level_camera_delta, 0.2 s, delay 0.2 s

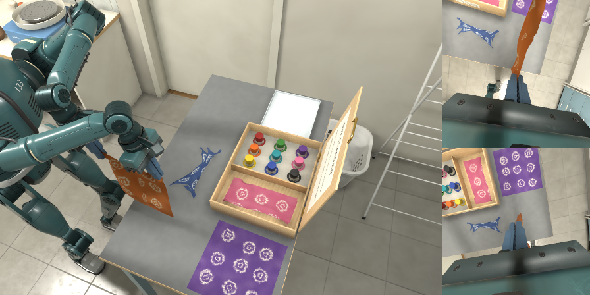R -207 749 492, 24 96 -11, -38 -1 -92, 2. L -376 746 562, 26 96 -11, -38 0 -93, 2. Base. Camera 1091, -4 79 61, 100 5 0

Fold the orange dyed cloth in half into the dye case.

R500500500500500500498 L500500500500500500498 B506505500
